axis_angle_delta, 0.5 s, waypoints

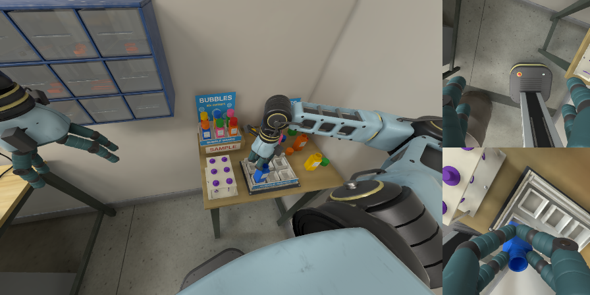R 336 -304 132, 2 0 -100, 28 -96 1, 0, tips 19 -7 130, 19 7 130, -19 20 131, -19 -16 131. L 422 153 316, 0 0 -100, 0 -100 0, 112, tips 19 66 131, 19 -66 131, -19 -66 131, -19 66 131. Base. Camera 122 -36 576, 58 -30 -76, -46 -89 0

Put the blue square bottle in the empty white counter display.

right position: 0.1 0.0 -1.3; rotation: -0.02 -0.28 -0.96 4.7; thumb: 0.0 0.2 -0.1; index: 0.0 -0.3 -0.2; middle: 0.0 -0.4 -0.1; ring: 0.0 0.3 -0.1
left position: 0.0 0.0 0.0; rotation: -0.49 -0.87 0.03 0.1
base: 0.0 0.0 0.0
